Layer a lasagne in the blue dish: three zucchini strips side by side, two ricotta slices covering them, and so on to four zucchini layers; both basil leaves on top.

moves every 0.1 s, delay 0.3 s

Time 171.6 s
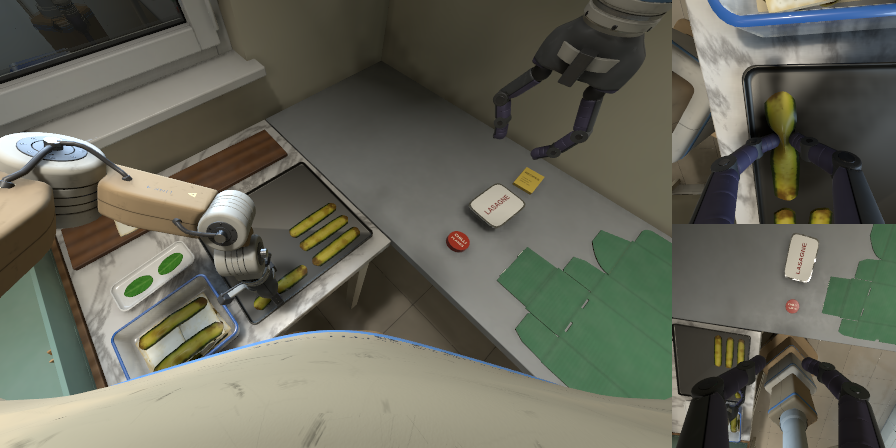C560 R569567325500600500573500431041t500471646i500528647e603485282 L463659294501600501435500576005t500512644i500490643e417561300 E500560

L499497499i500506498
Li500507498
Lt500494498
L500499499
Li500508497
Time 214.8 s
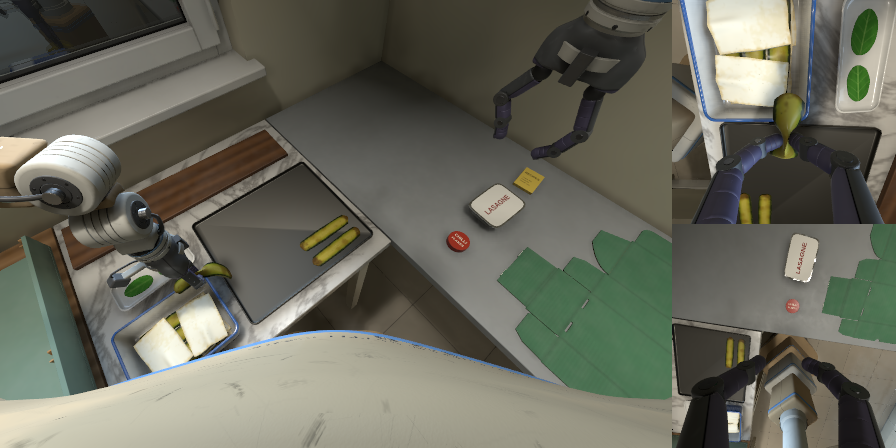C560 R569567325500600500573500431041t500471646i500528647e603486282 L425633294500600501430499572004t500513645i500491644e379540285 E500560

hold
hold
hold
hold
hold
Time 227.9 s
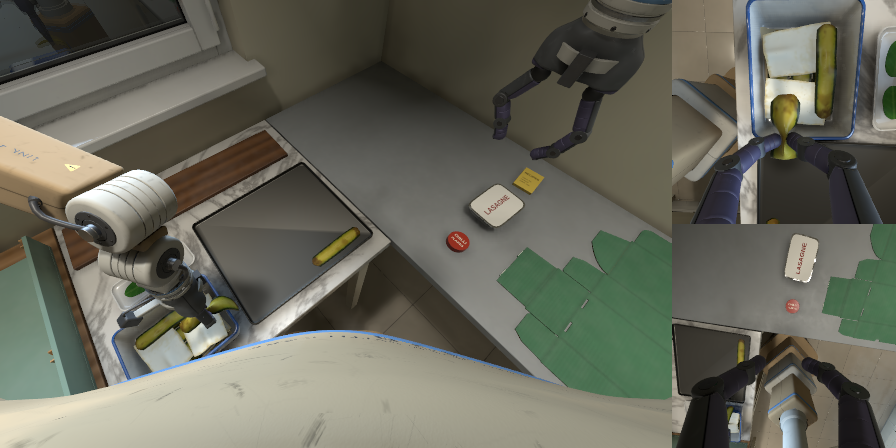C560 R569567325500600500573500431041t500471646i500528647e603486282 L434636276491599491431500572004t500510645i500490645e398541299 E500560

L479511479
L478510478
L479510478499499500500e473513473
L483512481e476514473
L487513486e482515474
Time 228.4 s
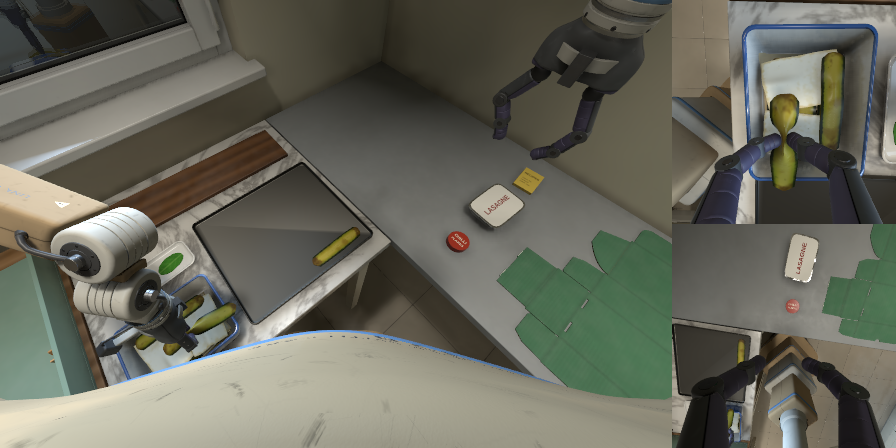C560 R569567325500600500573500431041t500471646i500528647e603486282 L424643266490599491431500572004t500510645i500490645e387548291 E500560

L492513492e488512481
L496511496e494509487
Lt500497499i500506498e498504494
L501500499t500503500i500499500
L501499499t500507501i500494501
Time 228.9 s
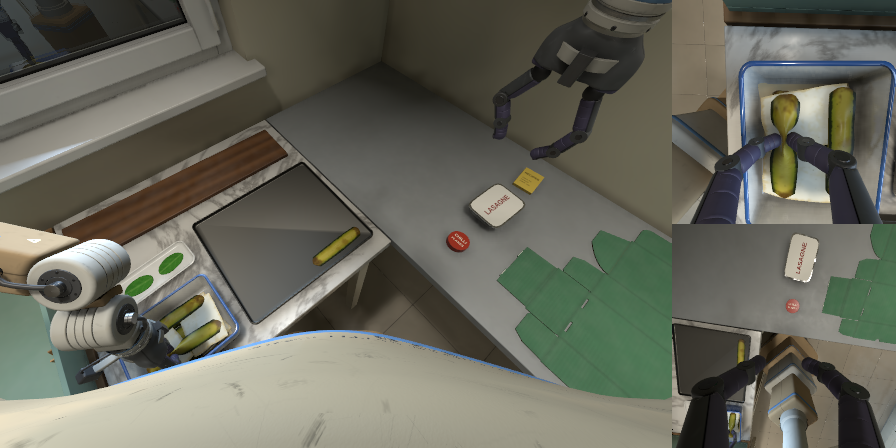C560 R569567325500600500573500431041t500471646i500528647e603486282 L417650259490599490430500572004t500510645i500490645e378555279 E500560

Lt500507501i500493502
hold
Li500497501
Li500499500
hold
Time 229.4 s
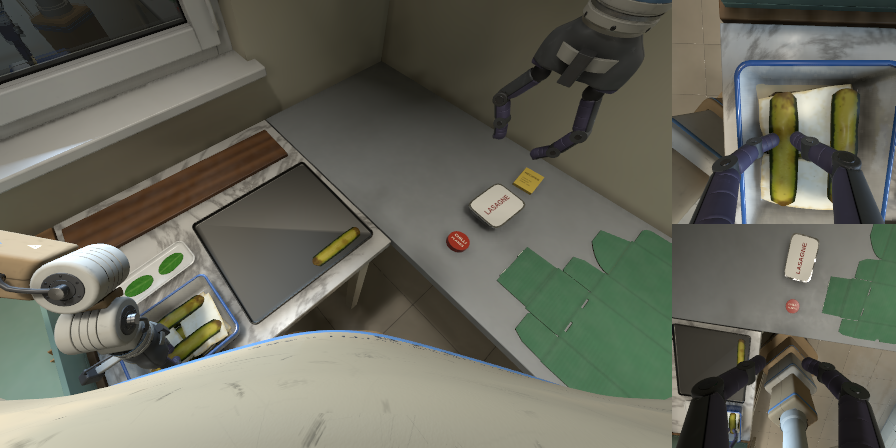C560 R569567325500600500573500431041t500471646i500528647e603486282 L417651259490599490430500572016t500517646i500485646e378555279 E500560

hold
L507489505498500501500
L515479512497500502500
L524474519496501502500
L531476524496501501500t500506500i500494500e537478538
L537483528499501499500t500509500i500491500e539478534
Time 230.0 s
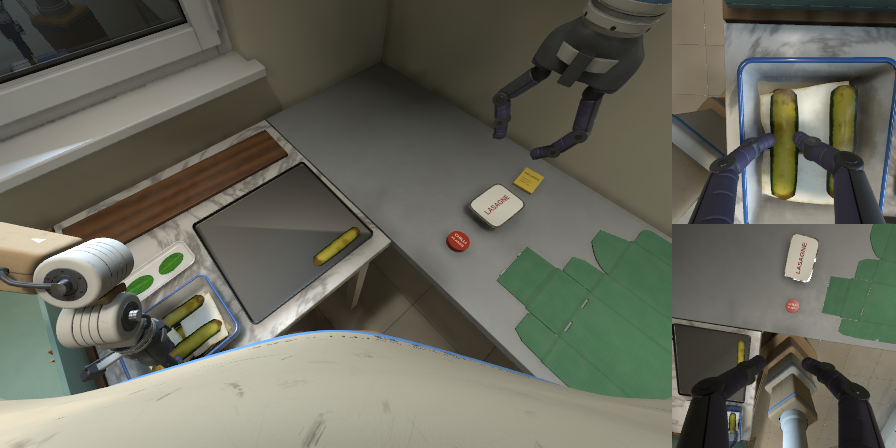C560 R569567325500600500573500431041t500471646i500528647e603486282 L420647262490599488430501572018t500518646i500483647e383554285 E500560

L540491531502501498500
L541498531503501497500i500495500
L542501531503501497500
L541502530504501497500
L541502530504501497500
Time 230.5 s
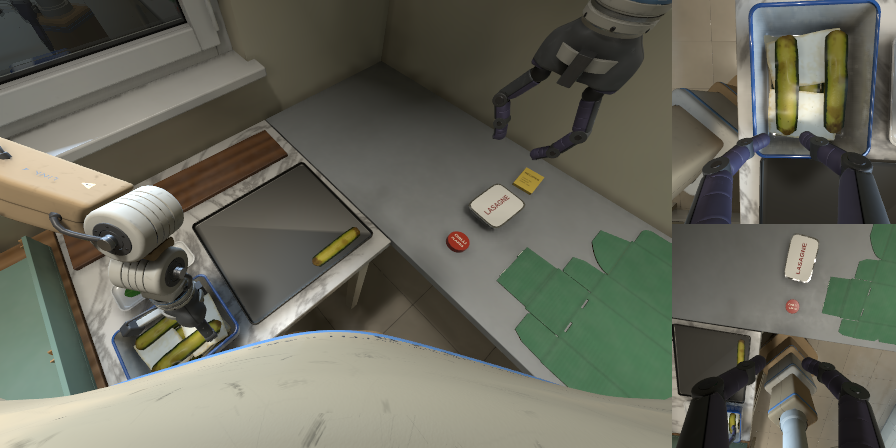C560 R569567325500600500573500431041t500471646i500528647e603486282 L439640277491599488432503573035t500527646i500475647e401546300 E500560

L542502531504501497500
L542502531504501496500
L541502531504501496500
L541503531504501497500e532500504
L541502531505501497500e535498503
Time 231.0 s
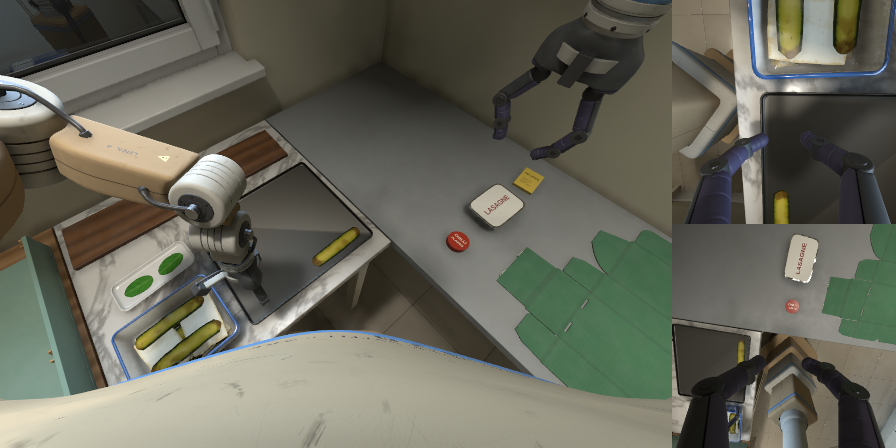C560 R569567325500600500573500431041t500471646i500528647e603486282 L461642294496600493433502574036t500527646i500474647e419547305 E500560

L541502531505501497500
L541503531504501497500
L540504530504501496500
L535508527505501497500
L528513522504501497500
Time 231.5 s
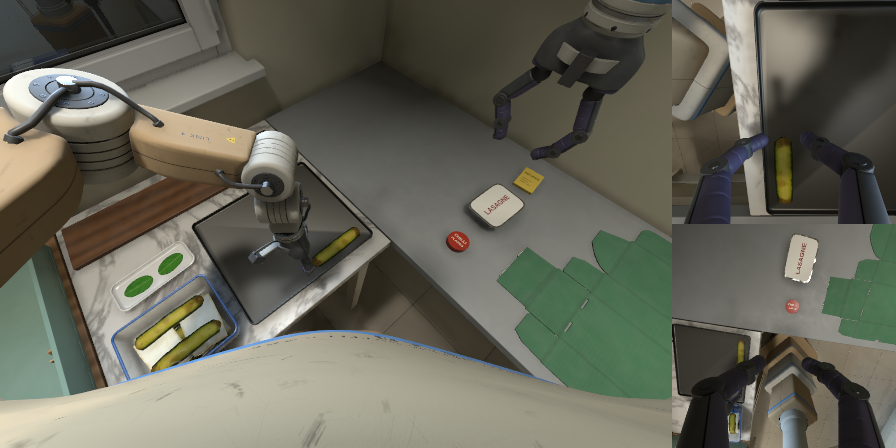C560 R569567325500600500573500431041t500471646i500528647e602486282 L484644312501600500435501576036t500527646i500474647e438547306 E500560

L517516514503500498500
L507517506
L501510501
hold
hold
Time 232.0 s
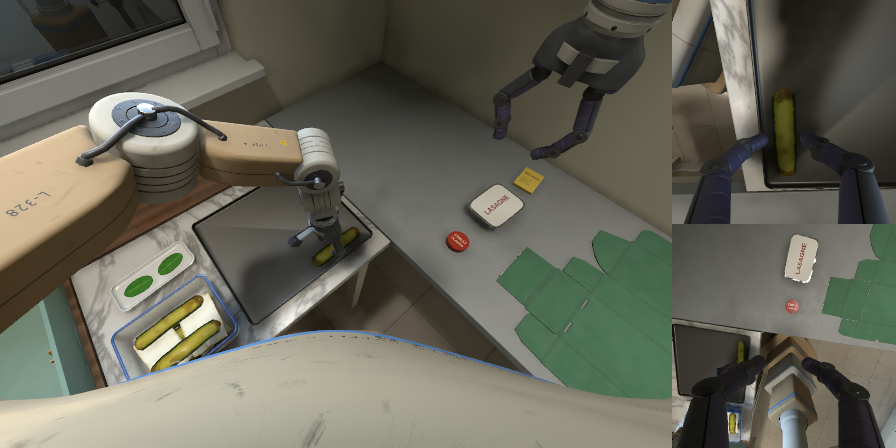C560 R569567325500600500573500431041t500471646i500528647e602486282 L497651322504600504435500576036t500527646i500474647e452552302 E500560

hold
hold
L498499498
L497499498
hold
hold
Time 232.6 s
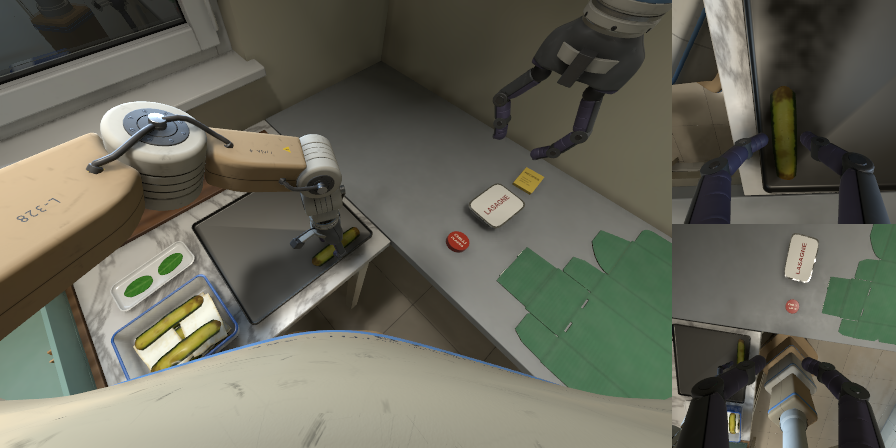C560 R569567325500600500573500431041t500471646i500528647e602486282 L497652322504600505435499576036t500527646i500474647e452553302 E500560

hold
L499505499
L498511499500501499500
L498512498
L498510499
L498509499
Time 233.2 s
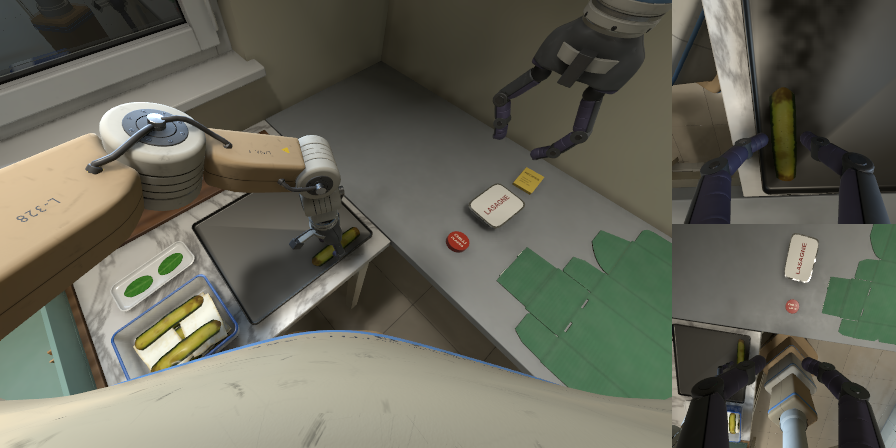C560 R569567325500600500573500431041t500471646i500528647e602486282 L497654322504600504435499576036t500527646i500474647e452555301 E500560

L499506499
hold
L499500498
Li500499500
hold
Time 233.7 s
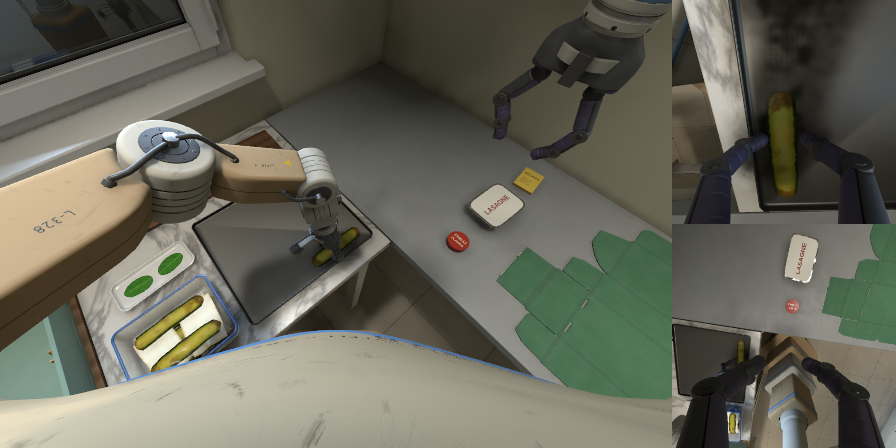C560 R569567325500600500573500431041t500471646i500528647e602486282 L497659322505600504436500577036t500527646i500474646e453558300 E500560

Lt500495500i500504500
hold
Lt500495500
Lt500495500i500504500
L499500498500500499500t500495500i500504500
Lt500495500i500504500
Li500504500
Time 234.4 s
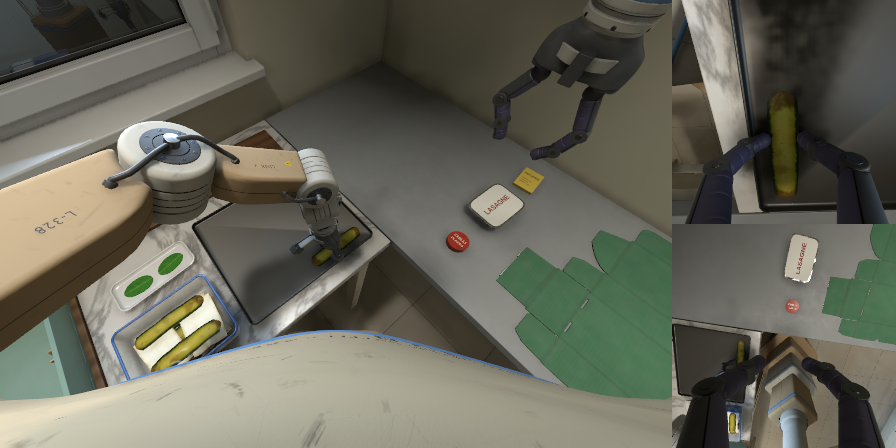C560 R569567325500600500573500431041t500471646i500528647e602486282 L496659322505600505436500577028t500523646i500478646e453558300 E500560

Lt500496499i500504499
Lt500493497i500509497
Lt500490497i500512496
hold
Lt500495499i500507498
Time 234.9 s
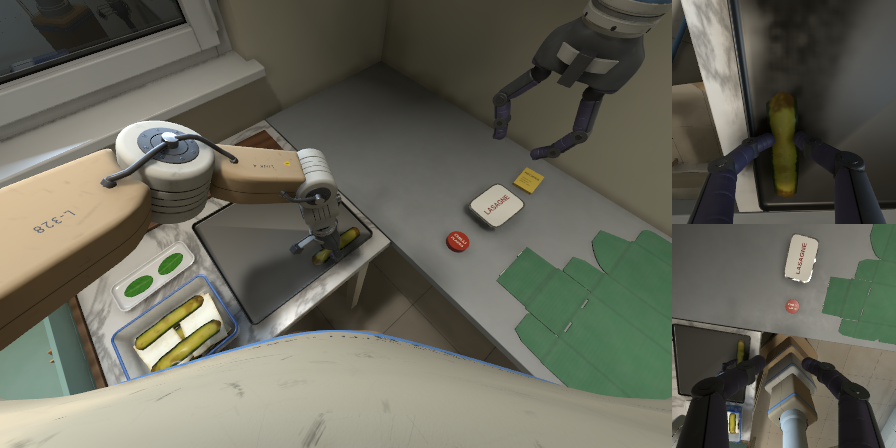C560 R569567325500600500573500431041t500471646i500528647e602486282 L497659322506600505436500577016t500517645i500484645e452558300 E500560

Lt500496499i500505499
Li500506498
Lt500495499i500507498
L499498499
hold
L499498499t500494498i500508497
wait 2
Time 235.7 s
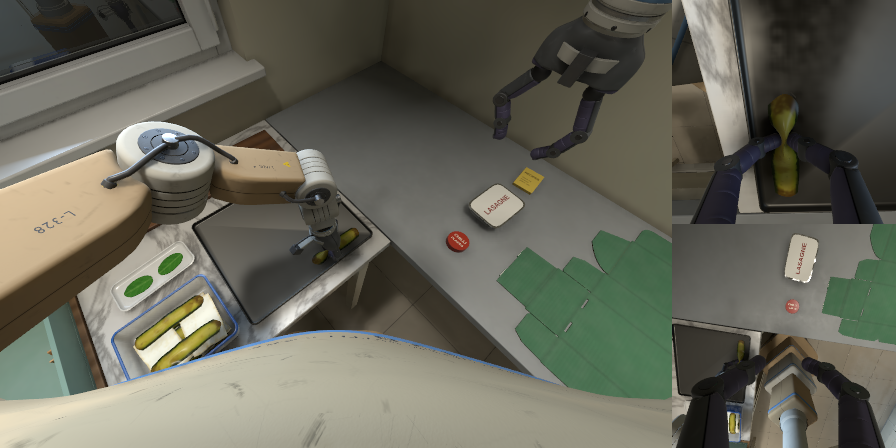C560 R569567325500600500573500431041t500471646i500528647e602486282 L497659322506600505436500577004t500510645i500490645e452558300 E500560

Li500509497
L498497498
L497492498
L496485497t500493498
L494476494
L492468491t500493497i500509496
L487461488t500493497i500510496e479474511
L481459484499499501500e477472510
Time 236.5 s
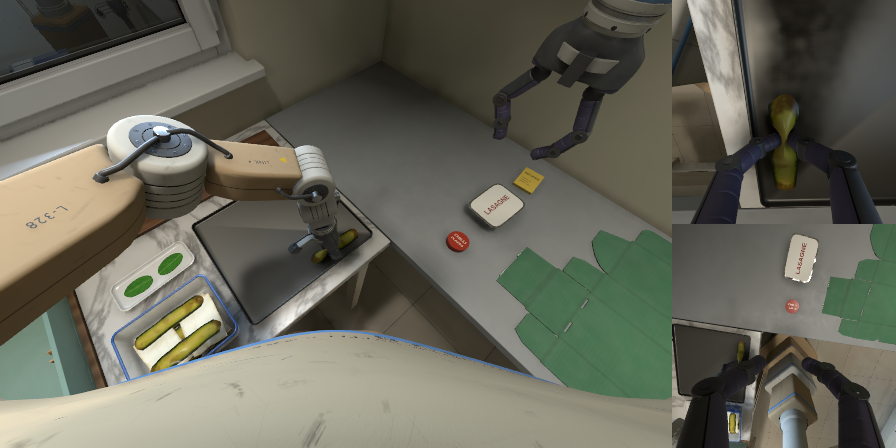C560 R569567325500600500573500431041t500471646i500528647e602486282 L496655322506600505436500577003t500510645i500490645e448554303 E500560

L471464479e470477508
L463475476498498502500e465484505
L456485475
L453493475498499501500
L453496475498498502500
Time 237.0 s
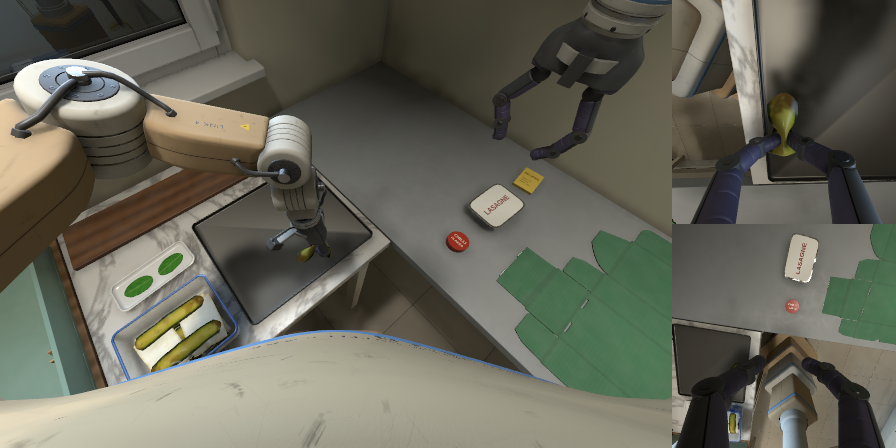C560 R569567325500600500573500431041t500471646i500528647e602486281 L485637314505600505435500576003t500510645i500490645e432542307 E500560

L452498475498498502500
L453500476498499502500
L453500476498499502500
L453499475
L454499476499498501500e458496480
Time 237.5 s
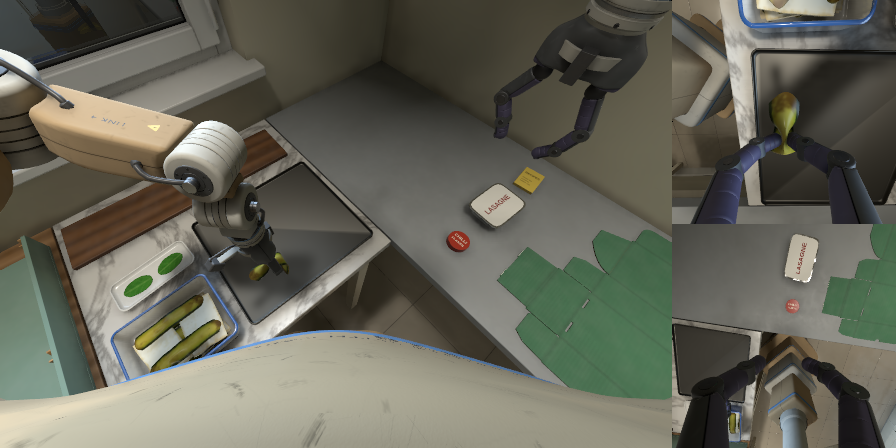C560 R569566325500600500573500431041t500471646i500528647e603485281 L461633301503600503432500574003t500510645i500490645e410540304 E500560

L458499478499498501500
L462499480498499502500
L470500483
L478499488
L489499493
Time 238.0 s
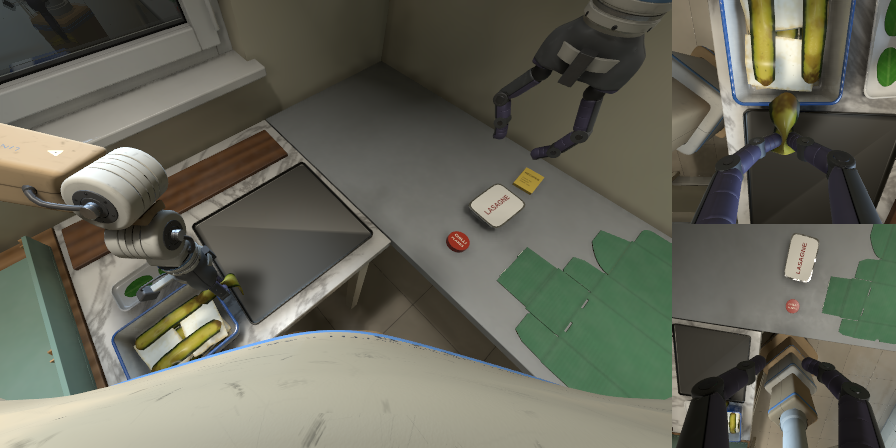C560 R569567325500600500573500431041t500471646i500528647e603486282 L437634289501600501431500572003t500510645i500490645e388540293 E500560

hold
hold
hold
hold
hold
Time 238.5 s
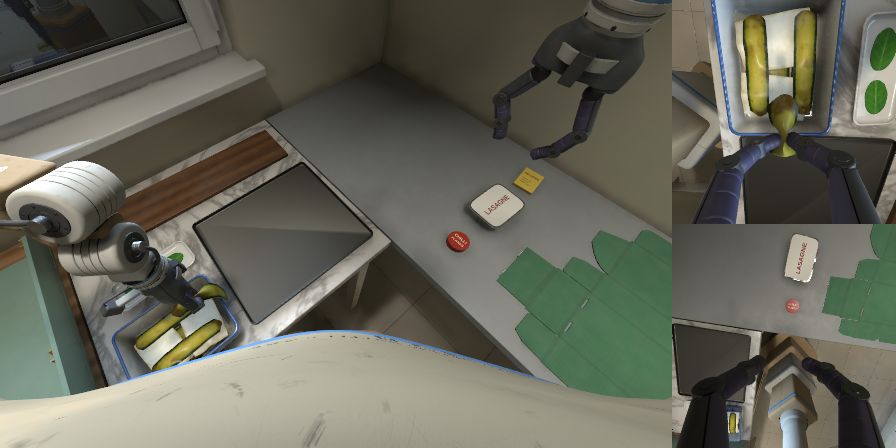C560 R569567325500600500573500431041t500471646i500528647e603486282 L429634285500600500431500572003t500510645i500490645e383540288 E500560

L501498500
hold
L501499500
hold
hold
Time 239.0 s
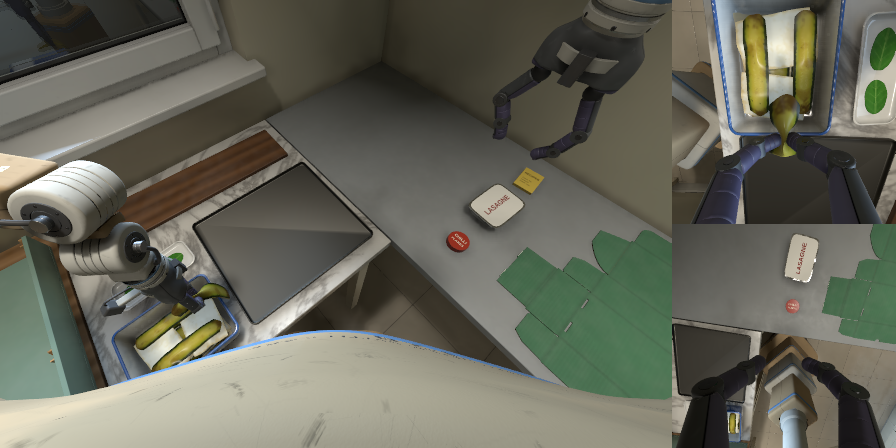C560 R569567325500600500573500431041t500471646i500528647e603486282 L430634285500600500431500572003t500510645i500490645e383540289 E500560

hold
hold
hold
hold
hold
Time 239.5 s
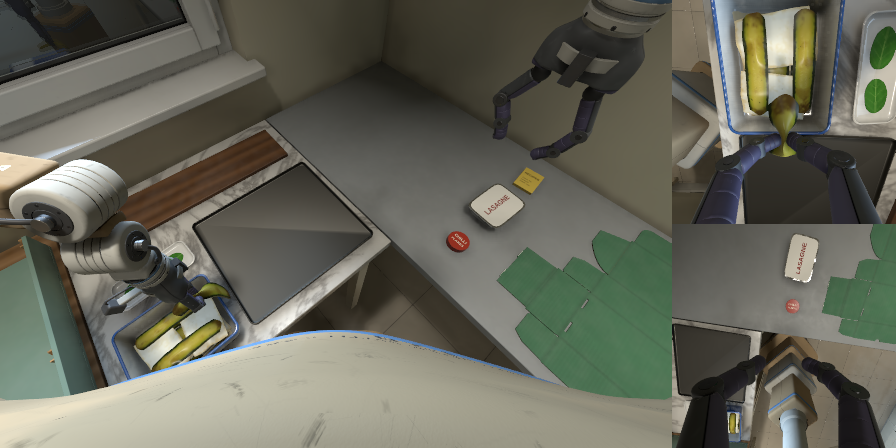C560 R569567325500600500573500431041t500471646i500528647e603486282 L430634285500600500431500572003t500510645i500490645e383540289 E500560

L495504493
L488509486
L484513482
L481514480
L480512479
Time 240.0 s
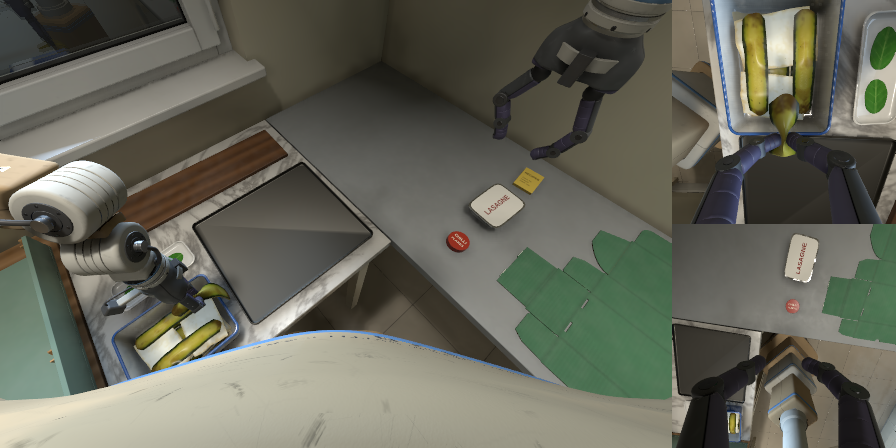C560 R569567325500600500573500431041t500471646i500528647e603486282 L428635284500600500431500572003t500510645i500490645e380542286 E500560

L479511478
L479510478
L480510479501500500500
L484511483
L487513486
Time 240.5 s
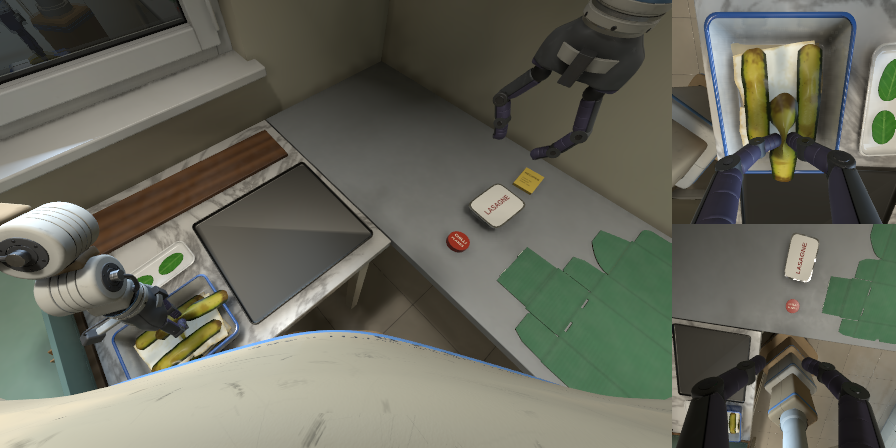C560 R569567325500600500573500431041t500471646i500528647e603486282 L418643273500600500431500572003t500510645i500490645e370546271 E500560

L492513492
L497510496
L500505498t500496498i500506498
Lt500503500i500499500
Lt500507501i500494501
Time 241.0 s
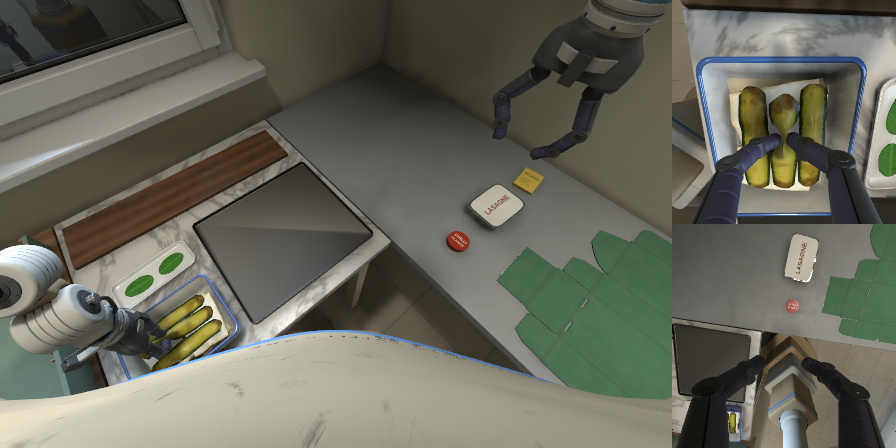C560 R569567325500600500573500431041t500471646i500528647e603486282 L411650267500600500431499572003t500510645i500490645e365548261 E500560

Lt500507501i500493502
Li500494501
hold
Li500499500
hold
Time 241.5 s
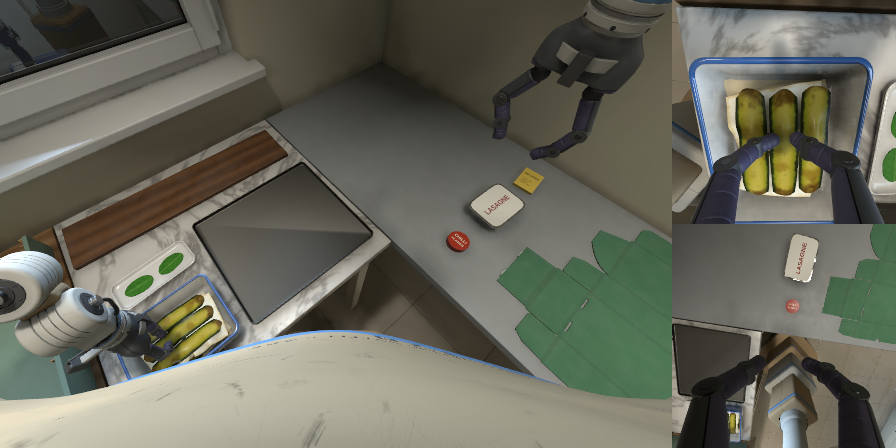C560 R569567325500600500573500431041t500471646i500528647e603486282 L410651266500600500431500572015t500517646i500485647e365548261 E500560

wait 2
L499485502496500500500
L495473507494500500500
L484473519495501500500
L474481530498502500500t500506500i500494500
L467491538501503500500t500508500i500492500
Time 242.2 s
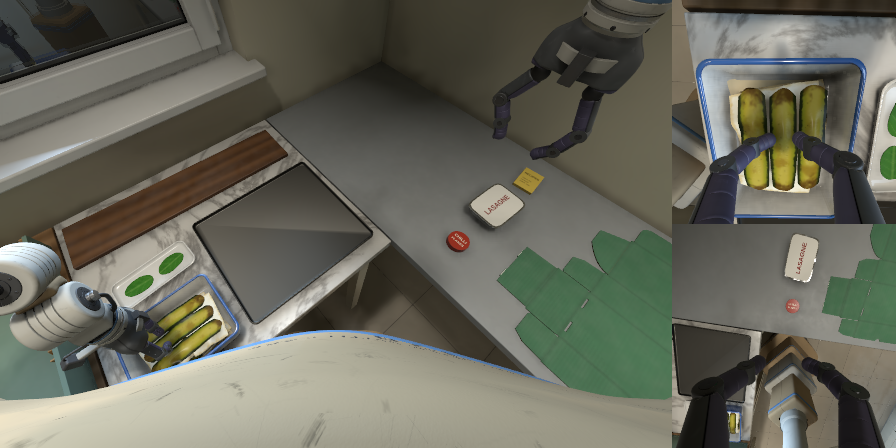C560 R569567325500600500573500431041t500471646i500528647e603486282 L409645268500600496431503572018t500518646i500483647e365545261 E500560

L464500541502503500500
L464505542502503500500
L465507542503504501500
L469511537503504501500
L474515531503503501500
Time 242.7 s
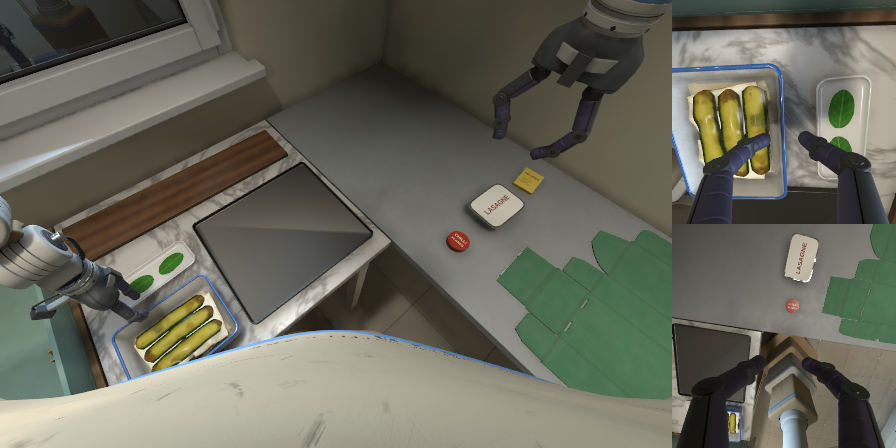C560 R569567325500600500573500431041t500471646i500528647e603486282 L392642288501600496434504575033t500525646i500476647e363540258 E500560

L483517519
L492517508e507505514
L498511502e505503510
hold
hold
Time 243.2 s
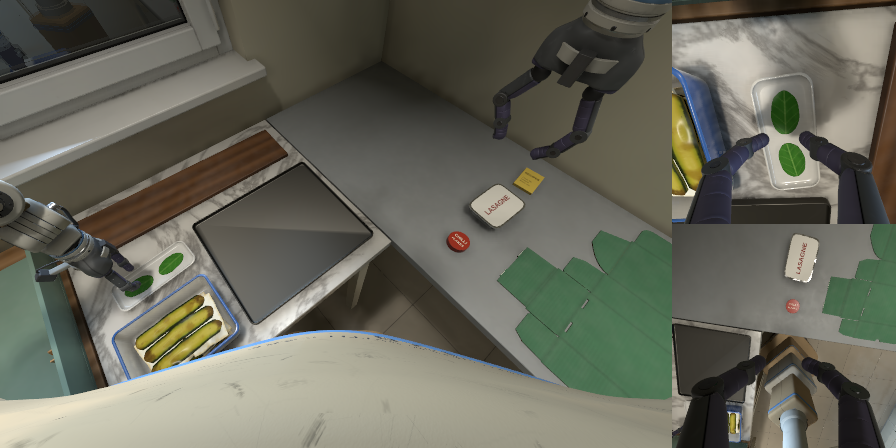C560 R570567325500600500573500431041t500471646i500528647e603486282 L380651302501600499438501578034t500526646i500475647e367543265 E500560

hold
hold
hold
L502504498501501500500
L502510498
L502511498
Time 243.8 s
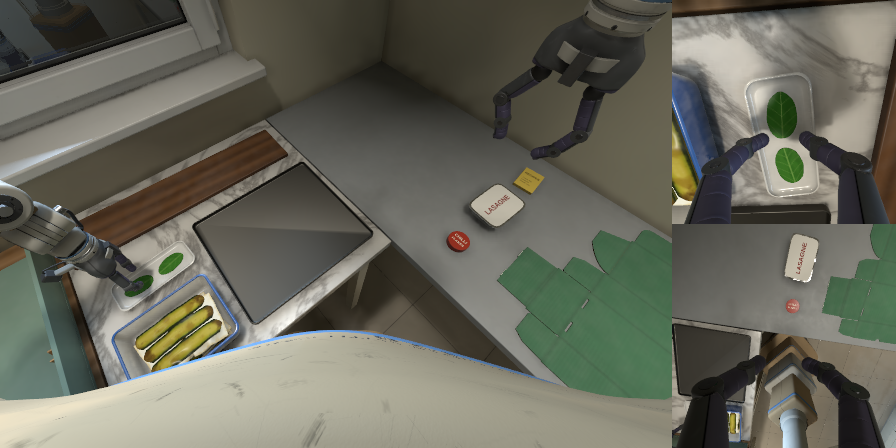C560 R569567325500600500573500431041t500471646i500528647e603486282 L380652302500600499438500578034t500526646i500475647e367543266 E500560

L502510498
L501508498
L501505499
L501502499
hold
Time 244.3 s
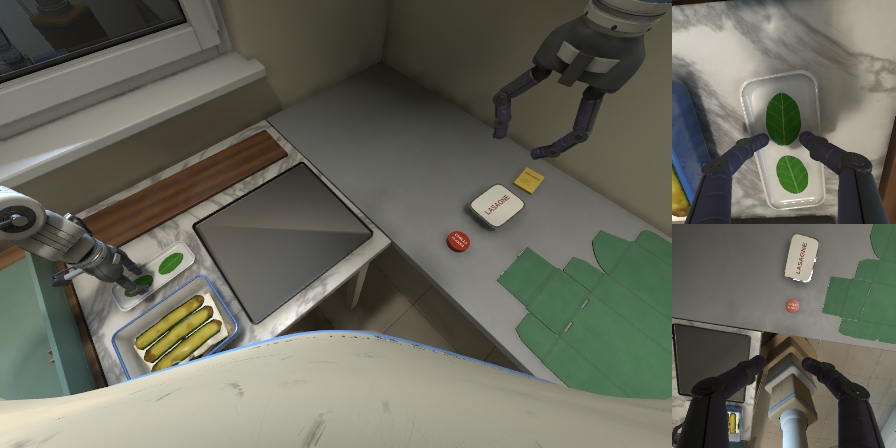C560 R569567325500600500573500431041t500471646i500528647e603486282 L381658302500600500438500579034t500526646i500475647e368546267 E500560

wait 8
L501499499
hold
L501499499
hold
L501499499
hold
hold
Lt500494500i500505500
hold
Lt500494500
Lt500496500i500505500
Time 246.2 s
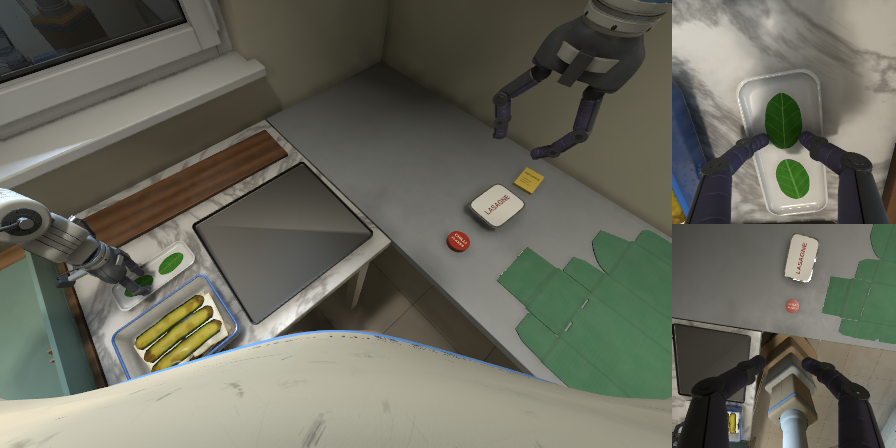C560 R569567325500600500573500431041t500471646i500528647e603486282 L381659302500600500438500579034t500526646i500475647e368547268 E500560

Lt500496499i500504499
Lt500493498i500509497
Lt500493498i500510497
hold
Lt500496499i500505499
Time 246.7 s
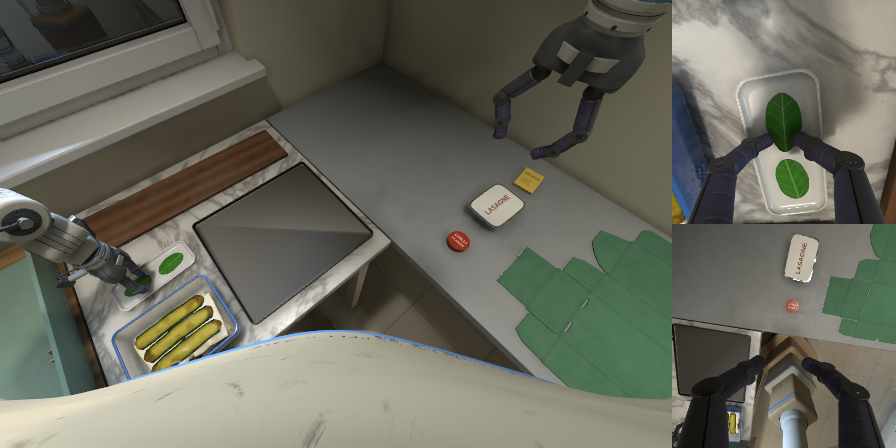C560 R569567325500600500573500431041t500471646i500528647e603486282 L381659302500600500438500579019t500518646i500482646e368547268 E500560

Lt500496499i500504499
hold
Lt500497500i500503500
hold
Li500503499
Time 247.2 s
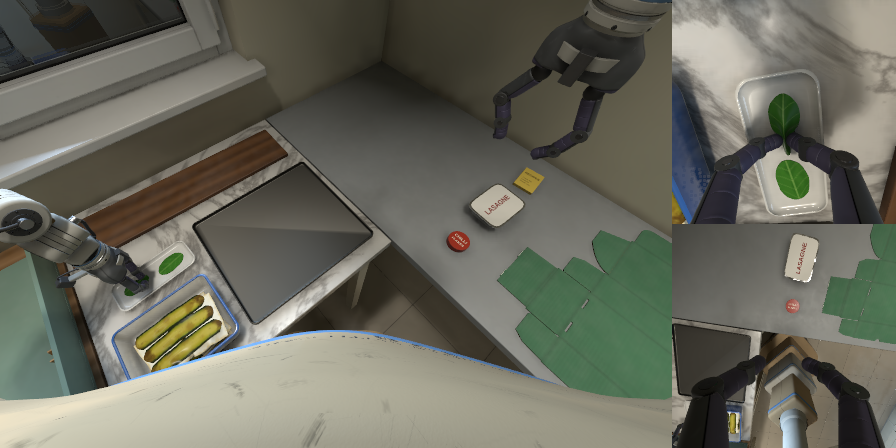C560 R569567325500600500573500431041t500471646i500528647e603486282 L381659301500600500438500579001t500510644i500492644e368547268 E500560

L501498499t500496499i500504499
L501494499i500505499
L501488499
L501479498
L503469496t500495498i500505498
L509464489
L518462480498500500500i500506498
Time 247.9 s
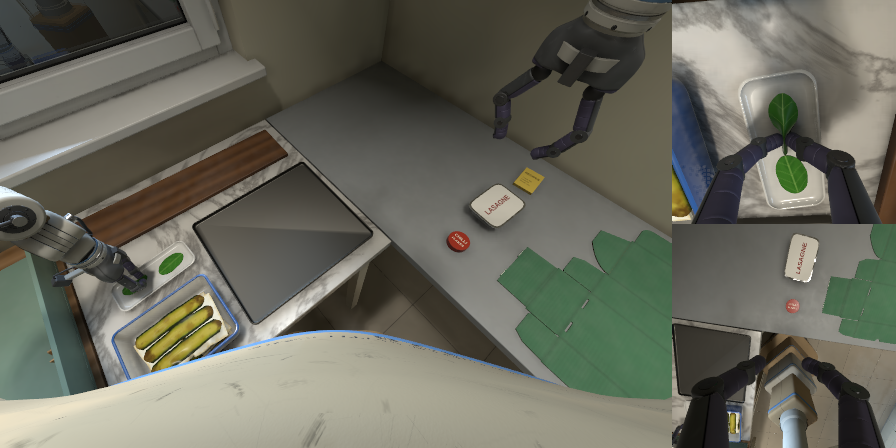C560 R569567325500600500573500431041t500471646i500528647e603486282 L381655301500600501438500579000t500509645i500492645e367544266 E500560

L526470471497500501500
L532482465497500501500
L535491460496500501500
L536497459496500500500
L535499459496500500500e505503513
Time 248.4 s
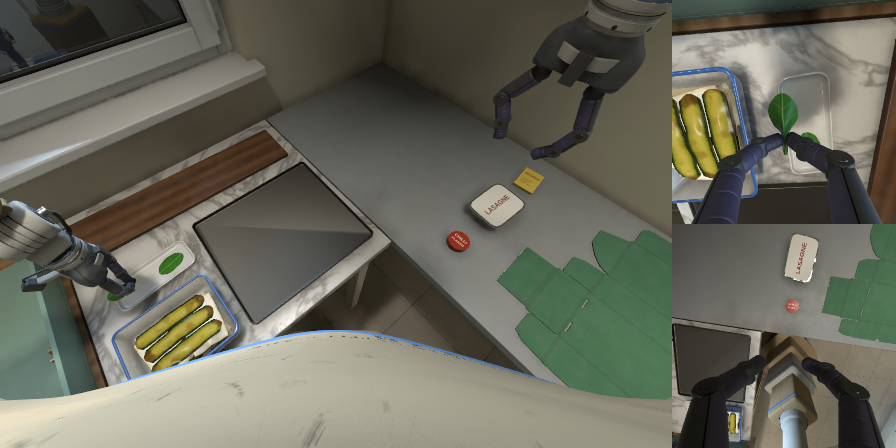C560 R570567325500600500573500431041t500471646i500528647e603486282 L391639290499600498438501579000t500509645i500492645e363539258 E500560

L531499463497500501500
L527498470498500500500
L521499477498500500500
L514499484
L506499492
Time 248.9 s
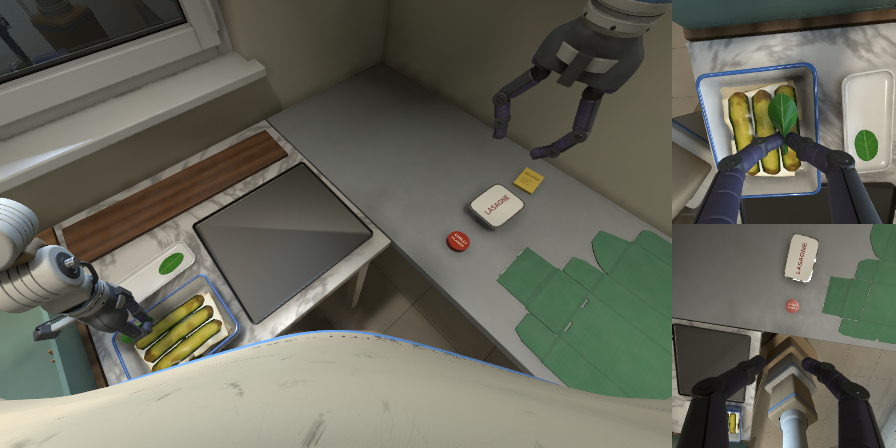C560 R569567325500600500573500431041t500471646i500528647e603486282 L408639271498600493438504579000t500509645i500492645e365541264 E500560

hold
hold
hold
hold
hold
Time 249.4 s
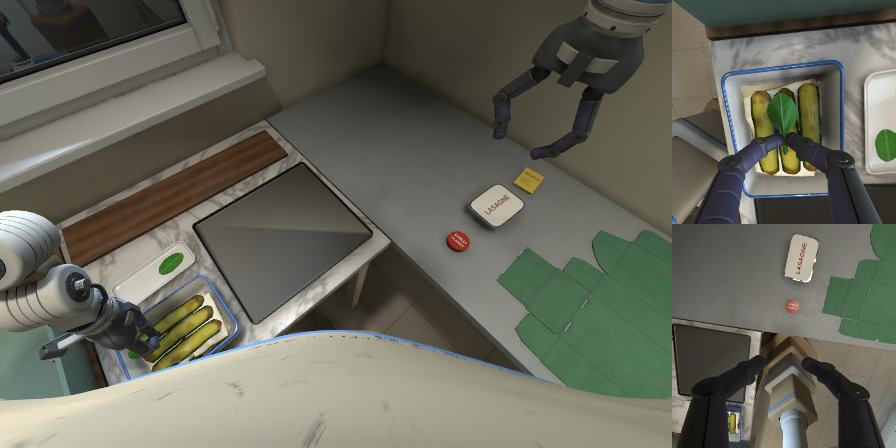C560 R569567325500600500573500431041t500471646i500528647e603486282 L411639266498600492438505578000t500509645i500492645e367543267 E500560

hold
L501499499
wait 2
L500509499500500499500
L500518499
L500519499
L500517499501500499500
L500513499
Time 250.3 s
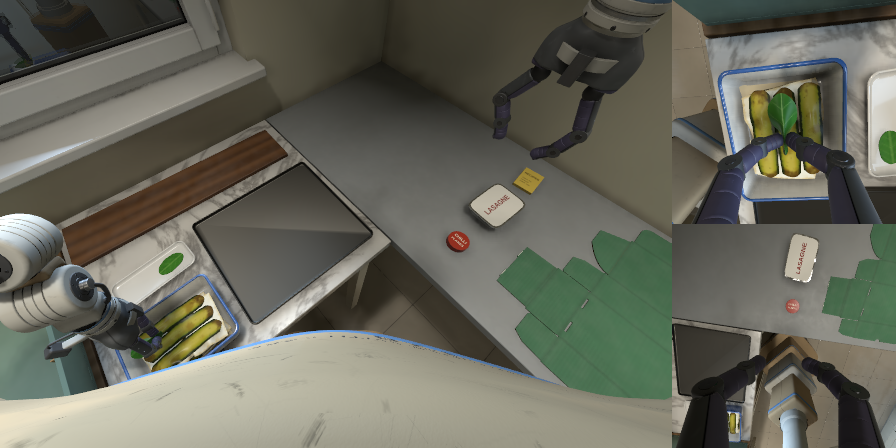C560 R569567325500600500573500431041t500471646i500528647e603486282 L411643267498600492438506578000t500509645i500492645e367545266 E500560

L501509499
L501504499t500499499i500501499
R501499499 Lt500507501i500493501
L501499499t500512501i500487502
Lt500511501
